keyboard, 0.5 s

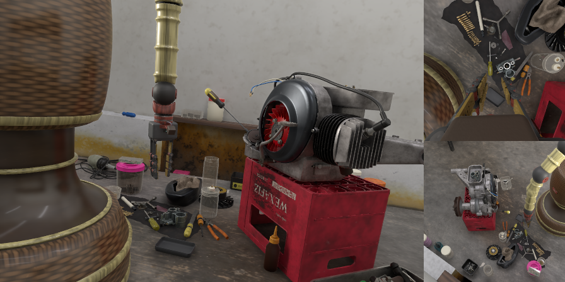R -149 327 1070, 2 100 3, 86 -3 50, 36. Camera 538, 2 18 98, 100 -10 0

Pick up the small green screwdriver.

> a14 f96 w14 k1 e2 j1
